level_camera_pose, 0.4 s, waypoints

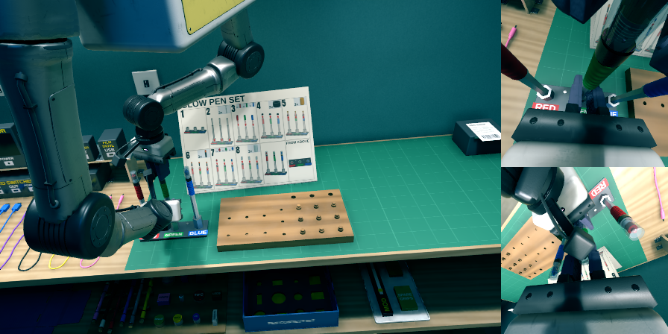R -291 564 841, 0 100 0, -89 0 45, 15. L -291 681 841, -1 50 87, 100 0 1, 11. Base. Camera 770, -5 56 83, 100 9 0
R427641460500600500411500545015 L427670460499550587600500501011 B500500500

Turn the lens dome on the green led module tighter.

R427641460500600500430500571000 L427670460499550587600500501000
